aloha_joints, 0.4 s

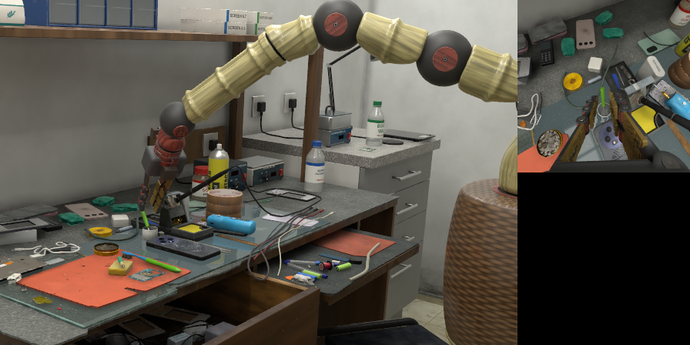R joints -22 71 -6 64 -45 35 -99, 904 226 152, 51 -24 -83, -42 -91 1, 24. Torso joints 253. Camera -281 1517 599, 54 -81 -20, -82 -56 5
[-0.378, 1.241, -0.110, 1.113, -0.793, 0.612, -1.733, 0.18, 0.253]

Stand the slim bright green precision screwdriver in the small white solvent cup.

[-0.403, 1.034, -0.081, 1.314, -0.814, 0.614, -1.681, 0.49, 0.253]
